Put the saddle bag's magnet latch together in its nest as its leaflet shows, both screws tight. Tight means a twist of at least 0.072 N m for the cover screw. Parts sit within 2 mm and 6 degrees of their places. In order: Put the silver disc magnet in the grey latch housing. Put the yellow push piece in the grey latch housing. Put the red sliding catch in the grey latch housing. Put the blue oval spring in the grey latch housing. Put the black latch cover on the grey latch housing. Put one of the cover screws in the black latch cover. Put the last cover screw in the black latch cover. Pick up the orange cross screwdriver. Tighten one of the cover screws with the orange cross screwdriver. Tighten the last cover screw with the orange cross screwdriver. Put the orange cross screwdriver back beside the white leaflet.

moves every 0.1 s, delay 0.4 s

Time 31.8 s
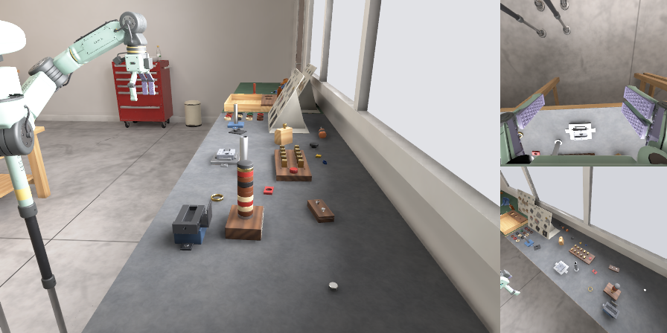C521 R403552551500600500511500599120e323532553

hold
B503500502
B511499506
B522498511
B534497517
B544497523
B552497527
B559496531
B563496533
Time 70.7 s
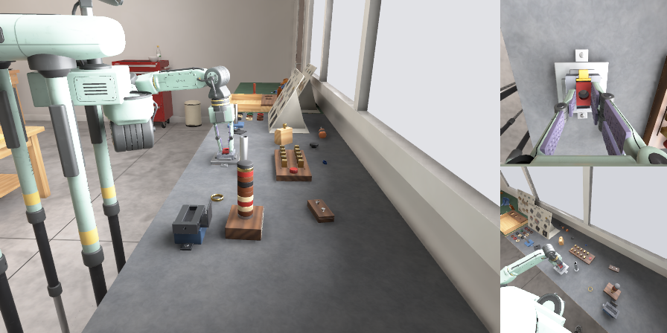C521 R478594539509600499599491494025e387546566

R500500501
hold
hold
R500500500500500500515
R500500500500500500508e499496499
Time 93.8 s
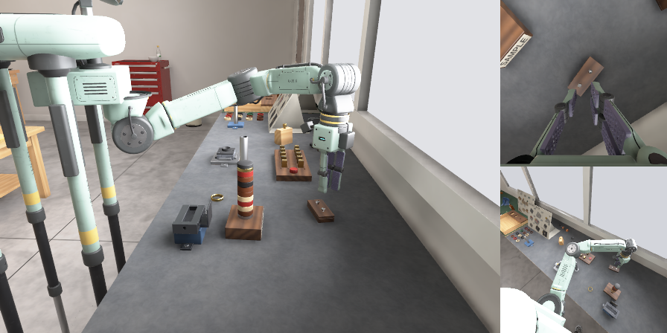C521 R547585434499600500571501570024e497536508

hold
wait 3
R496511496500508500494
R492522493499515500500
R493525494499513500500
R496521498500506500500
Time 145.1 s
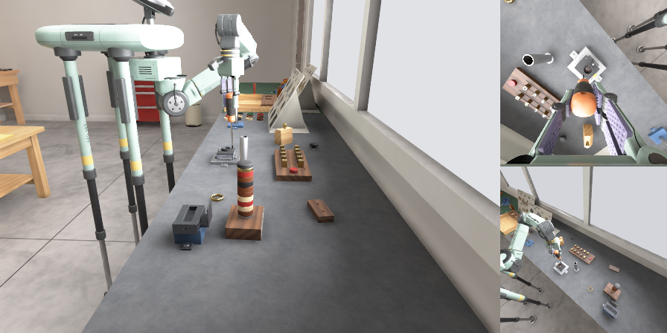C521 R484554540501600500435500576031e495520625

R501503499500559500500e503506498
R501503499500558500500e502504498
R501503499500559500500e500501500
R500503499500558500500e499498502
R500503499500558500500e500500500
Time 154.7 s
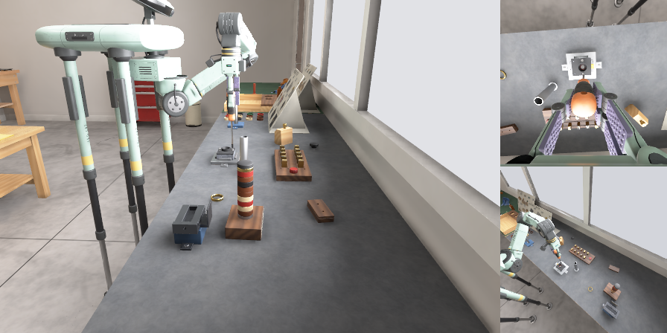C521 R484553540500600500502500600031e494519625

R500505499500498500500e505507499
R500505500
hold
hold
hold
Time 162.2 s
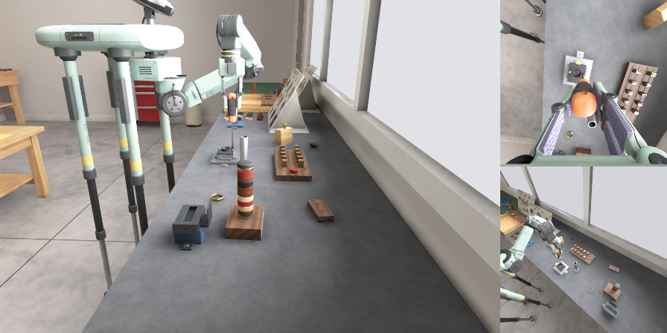C521 R484554539500600500600500502031e500529621

R500503500500559500500e501503500
R500503500500559500500e500500502
R500503500500559500500e501502502
R500503500500558500500e501503501
R500503500500559500500e500501502
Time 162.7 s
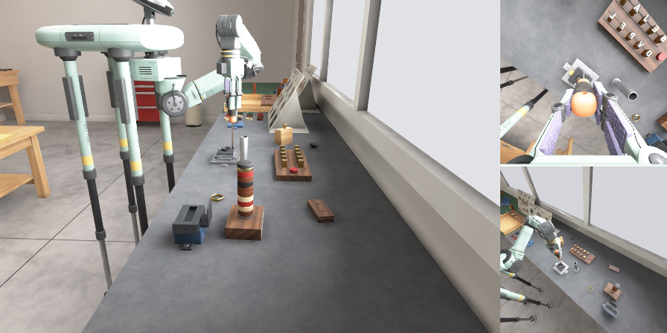C521 R484554539500600500550500413031e500528621

R500503500500555500500e498497504
R500499500499533500500
R500496500499504500500e496493503
R500495499500475501500e492486505
R500496499500454500500
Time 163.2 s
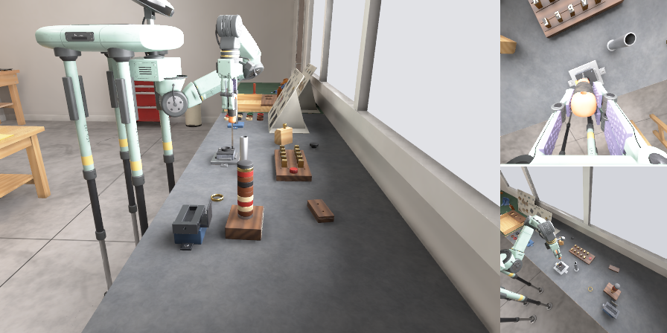C521 R484554539500600500448500415031e500528621

R501499499500445500500e487481509
R501500500499444500500e493490505
R501499500499443500500e497496503
R500499499500442500500e499498500
R500500500500444500500e500500499
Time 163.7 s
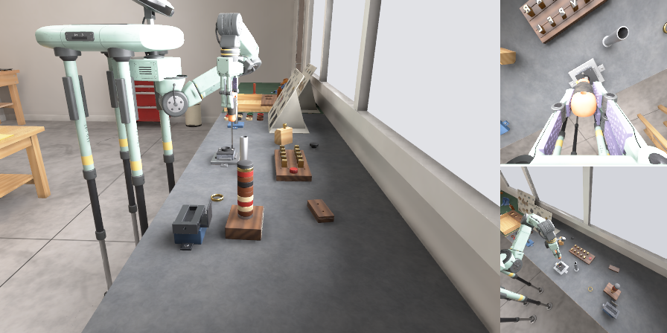C521 R484553539500600500455500411031e497522623

R501500500500444500500e501502499
R501500500500444500500e501502499
R501500500500442500500e498497500
R501500501500443500500e498497501
R500500501500442500500e500500500
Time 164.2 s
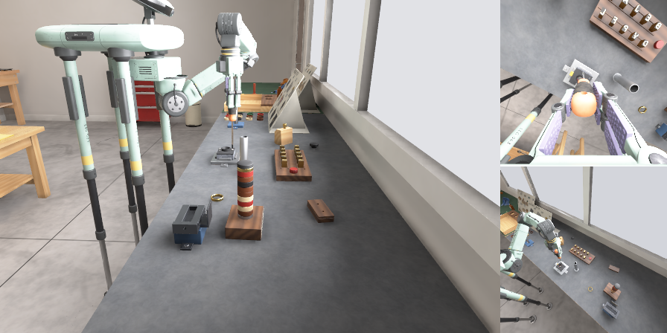C521 R484553539500600500555500417031e495519624

R500500501500443500500e502503499
R500500501500442500500e502503499
R500500501500444500500e498497502
R500500500500444500500e497496502
R500499500500442500500e499499501
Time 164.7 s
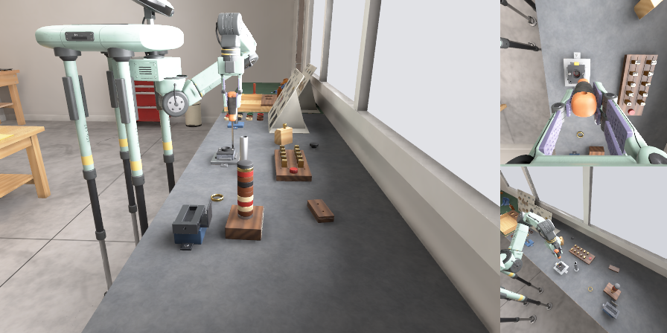C521 R484553539501600500600499506031e494519625

R500499501500442500500e502503500
R500500501499443500500e502503500
R499500501499443500500e502503500
R499500500500444500500e498497502
R499500500500447500500e493490503
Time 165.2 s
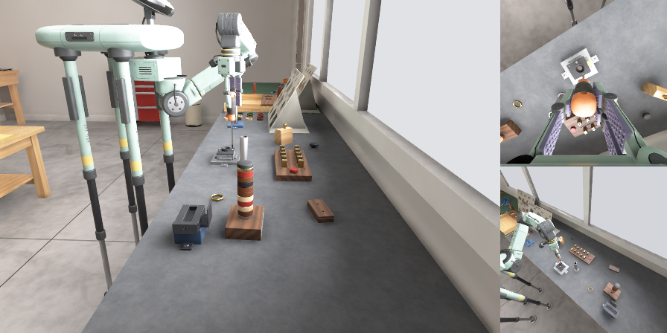C521 R484553539500600500543499590031e494519625

R500502500500467500500
R500504501500487500500
R500505500
R500505500
hold
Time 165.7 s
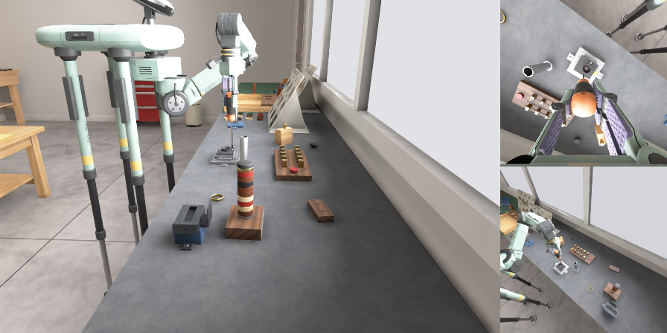C521 R484553540500600500444500583031e493518626

hold
hold
R500503500500523501500
R501503500500545501500
R501503499500553501500
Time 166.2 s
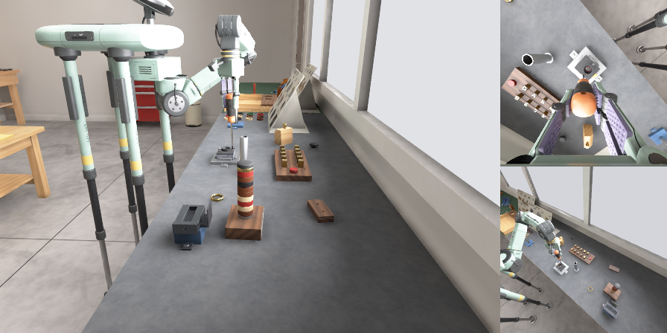C521 R484554540501600500435500576031e492517626

R501503499500554501500e513521490
R500503499500555500500e506511495
R501503500500555500500e503506498
R501503499500555501500e500501500
R501503499501554500500e499498501
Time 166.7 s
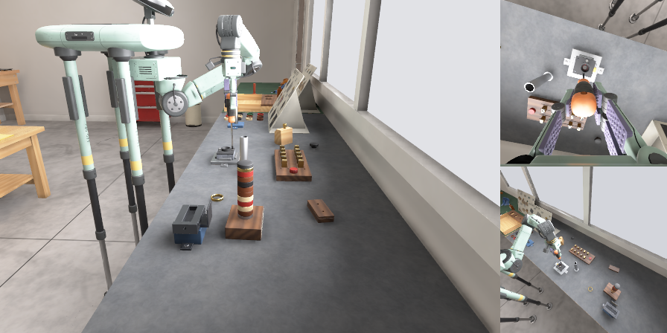C521 R484554540500600500490500599031e499526623

R500503499500554500500e501501499
R500503499500555500500e502503499
R500503499500556500500e500500500
R500503499500555500500e502504498
R500503499500555500500e503506498
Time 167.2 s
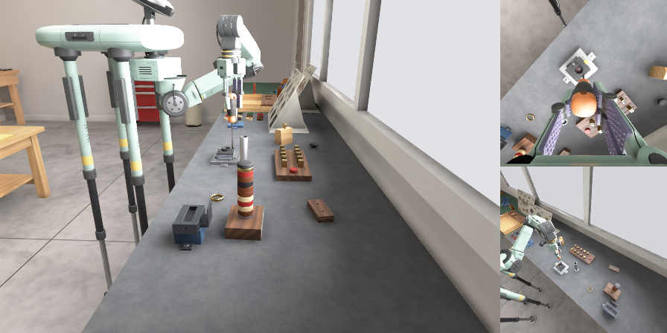C521 R484554539500600500578500563031e500528621

R500503499500553500500e500501501
R500503500500538500500e499499502
R500503500500522500500
R500503500500514500500
R500503499500513500500e499499502
